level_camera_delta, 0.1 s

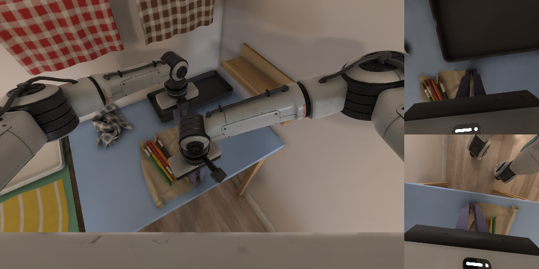R -18 554 205, 0 100 0, -87 0 -50, 15. L -82 552 426, -2 100 2, 87 1 50, 10. Base. Head 0 56. Camera 573, 0 83 56, 100 0 0

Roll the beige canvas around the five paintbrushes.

R500494500500500500510 L500494500501500500515 B500500500
